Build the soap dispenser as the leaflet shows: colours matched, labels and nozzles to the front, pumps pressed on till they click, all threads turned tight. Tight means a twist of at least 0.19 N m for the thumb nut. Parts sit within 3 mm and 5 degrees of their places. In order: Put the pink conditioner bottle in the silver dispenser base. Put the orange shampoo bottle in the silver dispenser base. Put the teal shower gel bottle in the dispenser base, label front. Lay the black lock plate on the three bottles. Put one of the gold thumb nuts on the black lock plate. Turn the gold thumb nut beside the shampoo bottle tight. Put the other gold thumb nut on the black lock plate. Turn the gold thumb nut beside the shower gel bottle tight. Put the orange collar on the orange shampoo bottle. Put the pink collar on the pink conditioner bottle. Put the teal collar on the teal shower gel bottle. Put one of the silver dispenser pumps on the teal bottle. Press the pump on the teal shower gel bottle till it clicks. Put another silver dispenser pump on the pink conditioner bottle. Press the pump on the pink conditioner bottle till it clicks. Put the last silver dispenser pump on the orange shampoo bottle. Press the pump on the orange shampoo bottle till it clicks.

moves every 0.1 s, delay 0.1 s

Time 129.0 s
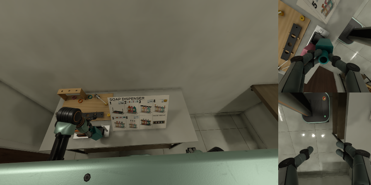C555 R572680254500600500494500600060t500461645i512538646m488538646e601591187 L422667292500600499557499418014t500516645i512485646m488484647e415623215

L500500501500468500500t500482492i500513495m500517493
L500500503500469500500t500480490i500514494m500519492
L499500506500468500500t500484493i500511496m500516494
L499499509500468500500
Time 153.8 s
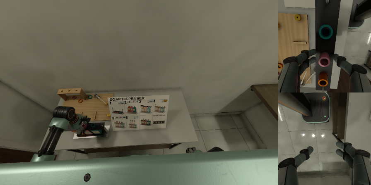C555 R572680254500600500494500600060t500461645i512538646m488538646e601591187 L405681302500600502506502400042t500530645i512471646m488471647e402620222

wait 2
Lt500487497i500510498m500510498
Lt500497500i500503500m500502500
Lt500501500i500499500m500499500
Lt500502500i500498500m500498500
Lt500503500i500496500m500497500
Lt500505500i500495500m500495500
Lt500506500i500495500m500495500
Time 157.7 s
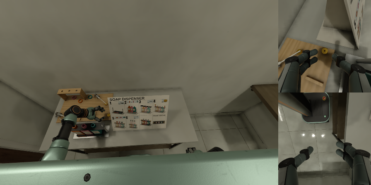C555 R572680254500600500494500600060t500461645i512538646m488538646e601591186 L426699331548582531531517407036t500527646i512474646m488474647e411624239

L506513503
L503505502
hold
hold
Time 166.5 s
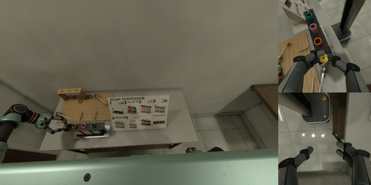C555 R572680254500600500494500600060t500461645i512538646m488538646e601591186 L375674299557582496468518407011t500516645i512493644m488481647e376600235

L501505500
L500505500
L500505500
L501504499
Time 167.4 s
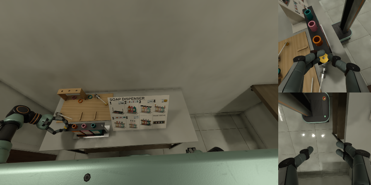C555 R572680254500600500494500600060t500461645i512538646m488538646e601591186 L375677300557582496468518407012t500516645i512493644m488482647e378601237

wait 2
Lt500492497m500512496
Lt500497499m500505499
Lt500501500i500499500m500499500
Lt500502500i500498500m500498500
Lt500503500i500496500m500497500
Lt500504500i500495501m500496500
Lt500508500i500487502m500493500
Lt500506500i500487503m500496500
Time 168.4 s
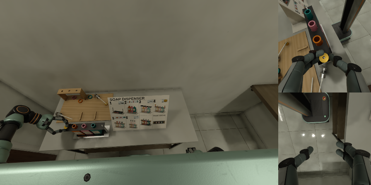C555 R572680254500600500494500600060t500461645i512538646m488538646e601591186 L375677300557582496468518407018t500520646i512490644m488479647e378601237

Li500489502
Li500493501
Lt500502500i500495501m500499500
L499495500t500503500i500495501m500497500
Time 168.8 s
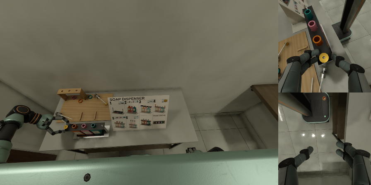C555 R572680254500600500494500600060t500461645i512538646m488538646e601591186 L375677300557582496468518407033t500526646i512477646m488475647e378601237

L497489500i500496500
L494480500
L491475500
L492476500
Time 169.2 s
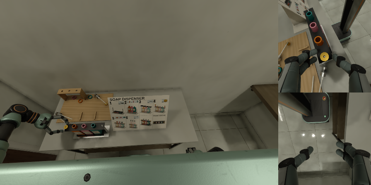C555 R572680254500600500494500600060t500461645i512538646m488538646e601591186 L374673300557582496468518407039t500528646i512473647m488472647e376599236

L495483499
L498490499
hold
hold
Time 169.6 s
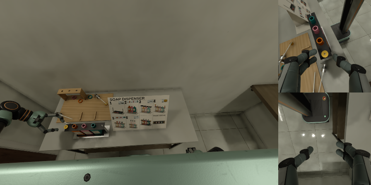C555 R572680254500600500494500600060t500461645i512538646m488538646e601591187 L371666300557582496468518407040t500529646i512472647m488472647e373595235

hold
hold
L501499500498496502500
L501500500496491503500
L502500499492483506500
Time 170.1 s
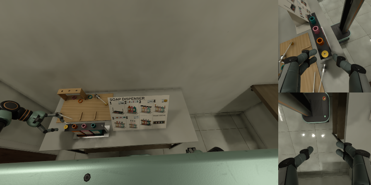C555 R572680254500600500494500600060t500461645i512538646m488538646e601591186 L371666300556583496469516406040t500529646i512472647m488472647e372594234

L503500499489476508500
L504499499487471509500
L505499499486468510500
L505500500486467510500
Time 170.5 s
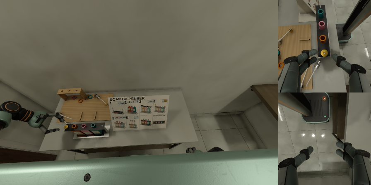C555 R572680254500600500494500600060t500461645i512538646m488538646e601591186 L372666300548588500498501400040t500529646i512472646m488472647e370591229

L505501500486468510500
L504500500487467510500
L504500500488466510500
L504500500490465509500
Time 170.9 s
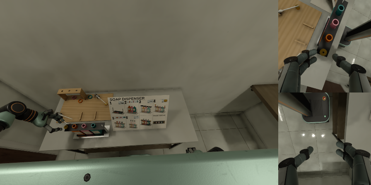C555 R572680254500600500494500600060t500461645i512538646m488538646e601591186 L373667300535594501544485411040t500529646i512472646m488472647e368587226

L504500500492465509500
L504500499493465509500
L505501500494465509500
L505501500494465509500
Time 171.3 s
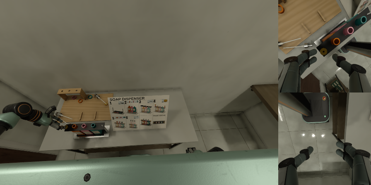C555 R572680254500600500494500600060t500461645i512538646m488538646e601591186 L374667300521598503582484445040t500529646i512472646m488472647e367585224

L505501500495465509500
L504500500496466509500
L504500500496469509500
L503500500497477507500
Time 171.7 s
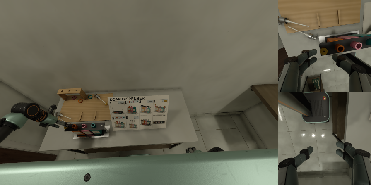C555 R572680254500600500494500600060t500461645i512538646m488538646e601591186 L375668300507600503599493492040t500529646i512472646m488472647e369589222

L503500500498484504500
hold
L501499500499498501500
hold
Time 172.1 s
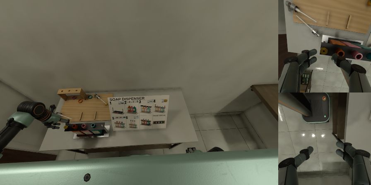C555 R572680254500600500494500600060t500461645i512538646m488538646e601591186 L376668300500600500599500516040t500529646i512472646m488472647e372593223

L500500500500500500500
hold
L500499499
hold
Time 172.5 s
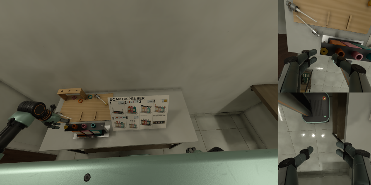C555 R572680254500600500494500600060t500461645i512538646m488538646e601591186 L376669301500600500599500516040t500529646i512472646m488472647e372594223

hold
L501502500
L501506500
L501511500
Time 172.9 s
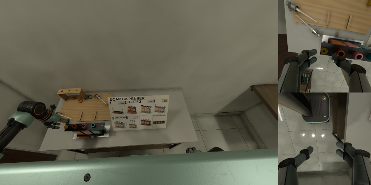C555 R572680254500600500494500600060t500461645i512538646m488538646e601591186 L376669301500600500599500516040t500529646i512472646m488472647e372594223

L501514499
L501514500
L501513500
L500510500
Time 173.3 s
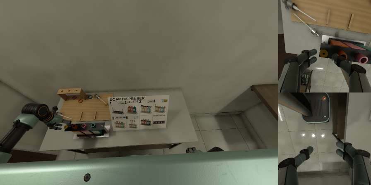C555 R572680254500600500494500600060t500461645i512538646m488538646e601591186 L376674300500600500599500516040t500529646i512472646m488472647e376599223

L500506499
hold
L501500500
Lt500495500i500504500m500505499
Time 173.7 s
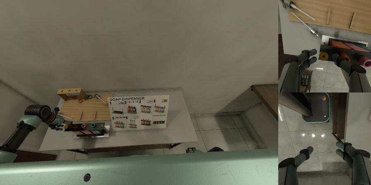C555 R572680254500600500494500600060t500461645i512538646m488538646e601591186 L376677301500600500599500516040t500529646i512472646m488472647e378602223

Lt500494500i500505500m500506499
hold
Lt500494500i500505500m500505500
Lt500494500i500505500m500504500
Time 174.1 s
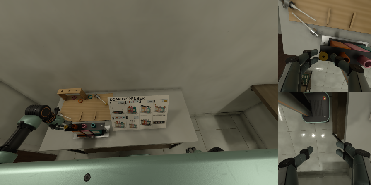C555 R572680254500600500494500600060t500461645i512538646m488538646e601591186 L376677301500600500599500516030t500524646i512476646m488476646e379602223

Lt500494500i500505500m500504500
Lt500494500i500505500m500505500
Lt500494500i500505500
Lt500498499i500501500m500499500
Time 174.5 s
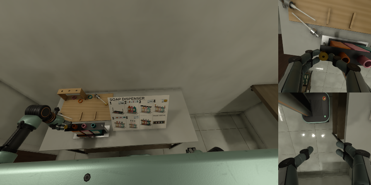C555 R572680254500600500494500600060t500461645i512538646m488538646e601591186 L376677301500600500599500516019t500517646i512481647m488481647e379602223

Lt500494498i500504499m500503499
L500500499t500489495i500507497m500507497
Lt500486494i500510496m500511496
Lm500510497
Li500510496
Li500510497
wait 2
L500499499500522500500
L500499498500544500500
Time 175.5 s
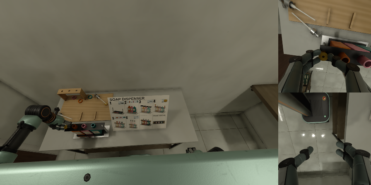C555 R572680254500600500494500600060t500461645i512538646m488538646e601591186 L376677301500600500599500516017t500516646i512482646m488482646e378602223

L499499498500555500500
L499499498500556500500
L499499499500556500500
L499499499500556500500
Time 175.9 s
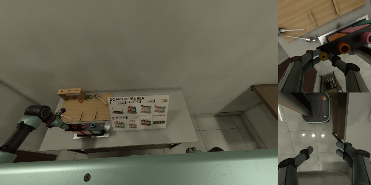C555 R572680254500600500494500600060t500461645i512538646m488538646e601591186 L376677300500600500587500451017t500516646i512482646m488483646e378601223

L498499499500555500500
L498499500500555500500
L498500500500555500500
L498499500500555500500
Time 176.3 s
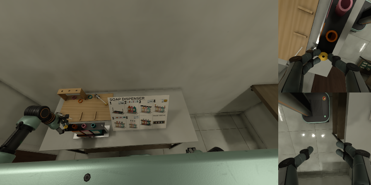C555 R572680254500600500494500600060t500461645i512538646m488538646e601591187 L375677300500600500526500403017t500516646i512482646m488483646e378601223

L498499501500557500500
L499500501500556500500
L499500501500556500500
L499499502500555500500
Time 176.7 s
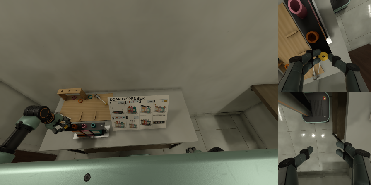C555 R572680254500600500494500600060t500461645i512538646m488538646e601591187 L375677300500600500450500414016t500516646i512482646m488483646e378601223

L499499502500555500500
L500500502500557500500
L500500502500556500500
L501499502500556500500
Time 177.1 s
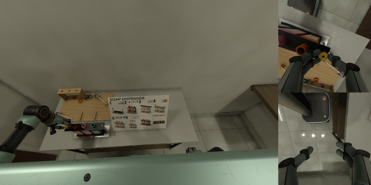C555 R572680254500600500494500600060t500461645i512538646m488538646e601591187 L374678300500600500403500474016t500516645i512482647m488483646e378601223

L501499502500555500500
L502500502500557500500
L502500501501556500500
L502499501501555500500
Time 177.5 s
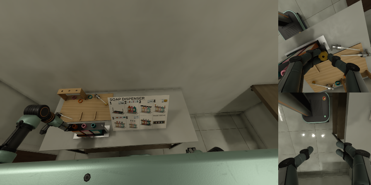C555 R572680254500600500494500600060t500461645i512538646m488538646e601591187 L375678301500600500414500551016t500516645i512482647m488483646e378602224

L502499501500555500500
L502500501500552500500
L502500500500535500500
hold
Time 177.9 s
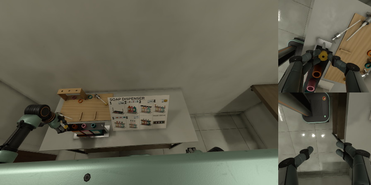C555 R572680254500600500494500600060t500461645i512538646m488538646e601591187 L375678301500600500473500596016t500516645i512482647m488482646e379602224

L501499500500503500500
hold
hold
Lt500490496i500508497m500507498
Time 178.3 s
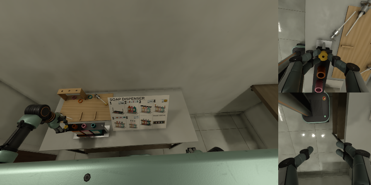C555 R572680254500600500494500600060t500461645i512538646m488538646e601591187 L375678301500600500486500599018t500516646i512481647m488482646e379602224

Lt500497499i500503499m500502499
Lt500501500i500499500m500499500
Lt500502500i500498500m500498500
Lt500503500i500497500m500497500
Lt500504500i500496500m500496500
Lt500506500i500496500m500495500
Li500498500m500498500
hold
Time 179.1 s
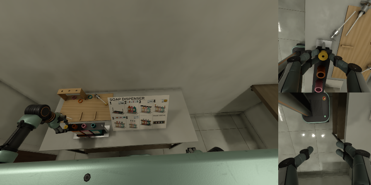C555 R572680254500600500494500600060t500461645i512538646m488538646e601591186 L375678301500600500486500599027t500521646i512477647m488478646e379602224

Li500501500
L500500499500496501500
L500500499500478501500
L500499499500458500500
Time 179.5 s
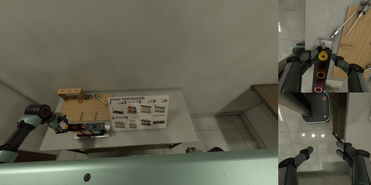C555 R572680254500600500494500600060t500461645i512538646m488538646e601591186 L375678301500600500484500599030t500524646i512477647m488477646e379602224

L499499499500446500500
L499499499500444500500
L500499499500443500500
L500499498500445500500
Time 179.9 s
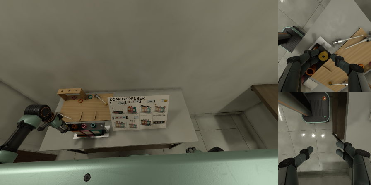C555 R572680254500600500494500600060t500461645i512538646m488538646e601591186 L375678301500600500426500567030t500524646i512477647m488477646e379602224

L500499498500444500500
L500499498500445500500
L501499499500444500500
L501500498500444500500
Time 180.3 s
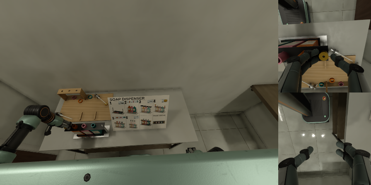C555 R572680254500600500494500600060t500461645i512538646m488538646e601591186 L375678300500600500400500495030t500524646i512477647m488477646e378601223

L501500498500444500500
L501499498500444500500
L502499499500443500500
L502499499500445500500
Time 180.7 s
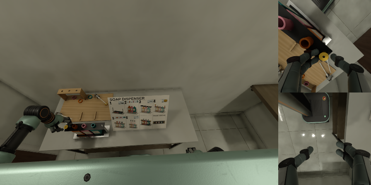C555 R572680254500600500494500600060t500461645i512538646m488538646e601591186 L375678300500600500434500425030t500524646i512477647m488477646e378601223

L502500499500444500500
L501499500500445500500
L502499500500443500500
L502499500500444500500
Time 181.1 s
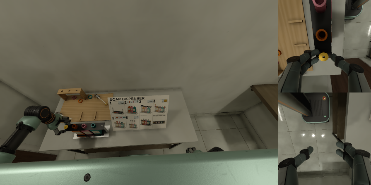C555 R572680254500600500494500600060t500461645i512538646m488538646e601591186 L376678300500600500505500400030t500524646i512477647m488477646e378601223

L502500500500444500500
L501499501500443500500
L501499501500444500500
L501499501500443500500
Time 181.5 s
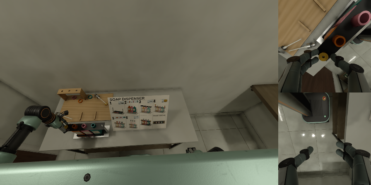C555 R572680254500600500494500600060t500461645i512538646m488538646e601591186 L376678300500600500575500433030t500524646i512477647m488477646e378601223

L501500501500444500500
L501499501500444500500
L500499501500445500500
L500499501500445500500
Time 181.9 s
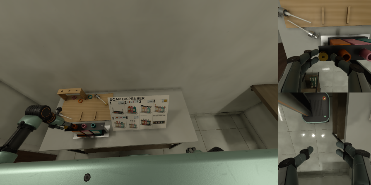C555 R572680254500600500494500600060t500461645i512538646m488538646e601591186 L376678301500600500600500508030t500524646i512477647m488477646e379602223

L500499501500445500500
L499499501500443500500
L499499501500443500500
L499499500500447500500
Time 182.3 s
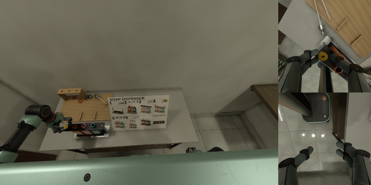C555 R572680254500600500494500600060t500461645i512538646m488538646e601591186 L376678301500600500566500575030t500524646i512477647m488477646e379602224

L500499500500466500500
hold
hold
hold
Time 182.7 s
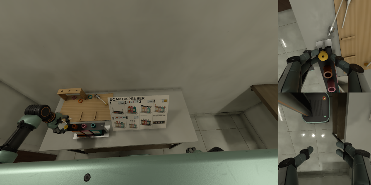C555 R572680254500600500494500600060t500461645i512538646m488538646e601591186 L376678301500600500521500598030t500524646i512477647m488477646e379602224

L501500499500500500500t500491500i500509500m500508500
Lt500488500i500512500m500512500
Lt500492500i500508500m500508500
L500499500t500499498i500502498m500500499
Lt500495496i500505496m500502497
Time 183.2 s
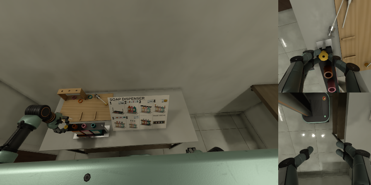C555 R572680254500600500494500600060t500461645i512538646m488538646e601591187 L376678301500600500521500598017t500517646i512482648m488483647e379602224

Lt500492495i500507496m500505497
Li500506498m500505498
Lt500493498i500507499
Lm500505499
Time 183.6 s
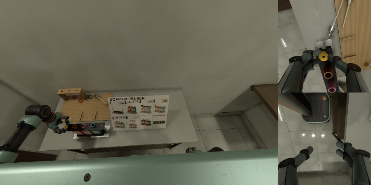C555 R572680254500600500494500600060t500461645i512538646m488538646e601591186 L376678301500600500521500598016t500516644i512483646m488483646e379602224

Li500507498
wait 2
L501498500500522501500
L501498500500544501500
L501499499500555500500
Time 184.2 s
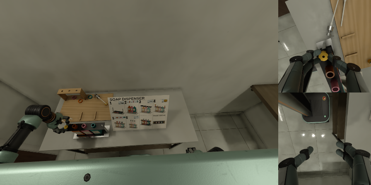C555 R572680254500600500494500600060t500461645i512538646m488538646e601591186 L376678301500600500540500592016t500516645i512483647m488483646e379602224

L501499499500555500500m500506498
L501499499500556500500t500492497i500508497m500507498
L500499499500555500500t500493497i500507497m500506498
L500499499500556500500t500492497i500508498
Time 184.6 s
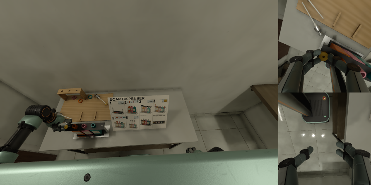C555 R572680254500600500494500600060t500461645i512538646m488538646e601591187 L376678301500600500593500538016t500516645i512483646m488484646e379602223

L500499499500557500500t500490496i500508497m500507497
L500499500500557500500i500509497
L500499500500556500500t500488496m500508498
L500498500500555500500
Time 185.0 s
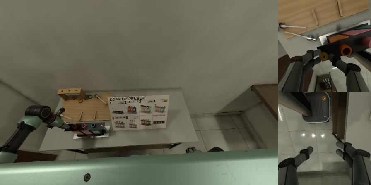C555 R572680254500600500494500600060t500461645i512538646m488538646e601591187 L376678300500600500592500461015t500517645i512484646m488484646e379602223

L499498500500556500500
L499499500500556500500
L499499500500556500500
L499499501500556500500
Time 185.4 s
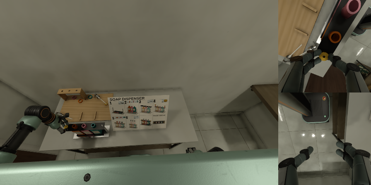C555 R572680254500600500494500600060t500461645i512538646m488538646e601591187 L375678300500600500538500407015t500517645i512484646m488485646e378601223

L499499501500557500500
L499499501500556500500
L499499501500555500500
L500499501500555500500
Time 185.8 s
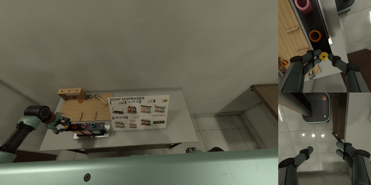C555 R572680254500600500494500600060t500461645i512538646m488538646e601591187 L375678300500600500460500408015t500517645i512484646m488485646e378601223

L500499502500556500500
L500499502500556500500
L500499502500556500500
L501499502500557500500
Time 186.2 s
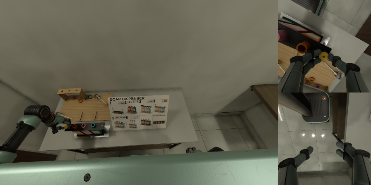C555 R572680254500600500494500600060t500461645i512538646m488538646e601591187 L375678301500600500407500463015t500516645i512484646m488485646e378602224

L501499502500556500500
L501499502501556500500
L501499502501556500500
L502499502500557500500
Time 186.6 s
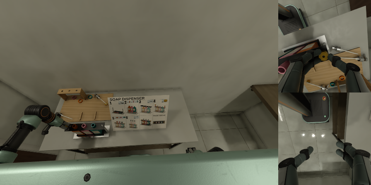C555 R572680254500600500494500600060t500461645i512538646m488538646e601591187 L375678301500600500408500540015t500516645i512483646m488484646e379602224

L502499501500556500500
L502499501500555500500
L502499501500552500500
L502499501500535500500t500490496i500509498
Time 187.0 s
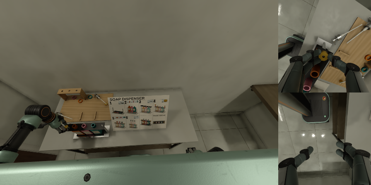C555 R572680254500600500494500600060t500461645i512538646m488538646e601591187 L375678301500600500463500593015t500516645i512483646m488484646e379602224

L501499500t500489495i500510497m500509496
hold
L501499500500500500500
Lt500494497i500507498m500506498
L501499500t500498499i500502499m500502499
